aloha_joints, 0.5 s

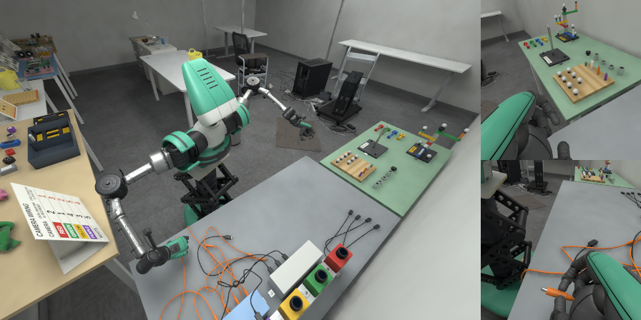R joints 107 107 -115 98 129 -89 -69, 248 -439 847, -45 22 -86, 44 90 0, 0, tips 17 35 106, 19 55 108, 7 45 63, -10 43 56, -22 42 51. L joints 60 117 -55 131 -121 55 -69, 440 470 991, 44 -20 -88, -42 -91 -1, 14, tips 17 -27 107, 17 -68 108, 6 -43 74, -10 -40 66, -21 -39 59. Torso joints 213. Base. Camera 711 -613 1748, -44 59 -68, 79 61 2
[1.055, 2.036, -0.956, 2.281, -2.108, 0.952, -1.204, 0.14, 0.017, -0.027, 0.107, 0.017, -0.068, 0.108, 0.006, -0.043, 0.074, -0.010, -0.040, 0.066, -0.021, -0.039, 0.059, 1.871, 1.875, -2.010, 1.710, 2.255, -1.560, -1.209, 0.00, 0.017, 0.035, 0.106, 0.019, 0.055, 0.108, 0.007, 0.045, 0.063, -0.010, 0.043, 0.056, -0.022, 0.042, 0.051, 0.213, 0.000, 0.000, 0.000]

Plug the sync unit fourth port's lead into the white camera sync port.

[1.055, 2.036, -0.956, 2.281, -2.107, 0.952, -1.204, 0.14, 0.017, -0.027, 0.107, 0.017, -0.068, 0.108, 0.006, -0.043, 0.074, -0.010, -0.040, 0.066, -0.021, -0.039, 0.059, 1.874, 1.890, -1.963, 1.726, 2.258, -1.602, -1.172, 0.00, 0.018, 0.040, 0.104, 0.020, 0.050, 0.105, 0.007, 0.045, 0.062, -0.011, 0.044, 0.055, -0.022, 0.042, 0.051, 0.212, 0.000, 0.000, 0.000]
